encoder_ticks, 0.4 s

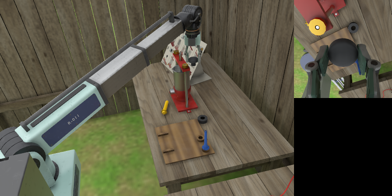R joints 56 101 211 211 0 -101 148, 532 -721 334, 0 0 -100, -42 -91 0, 46. Torso joints 656. Base. Camera -569 -367 936, 82 -7 -57, -17 -98 -13
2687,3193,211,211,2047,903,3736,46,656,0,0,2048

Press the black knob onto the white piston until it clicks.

2621,3230,237,238,2049,867,3802,37,656,0,0,2048
